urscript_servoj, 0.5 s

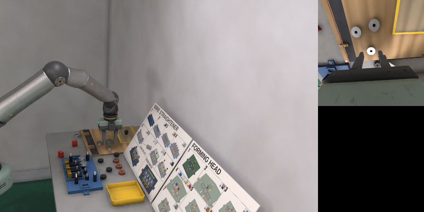R joints 59 48 35 86 -31 56 -52, 511 -355 42, 0 0 -100, 59 -81 0, 43. Torso joints 520. Base. Camera -945 -993 807, 91 25 -33, 29 -96 7
servoj([1.0348, 0.8407, 0.6045, 1.5012, -0.5413, 0.9737, -0.9088])
rq_move(154)
set_torso([0.520])
set_base([0.000, 0.000, 0.0000])

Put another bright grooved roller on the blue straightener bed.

servoj([1.0265, 0.8813, 0.5869, 1.5057, -0.5566, 0.9260, -0.9099])
set_base([0.000, 0.000, -0.0002])
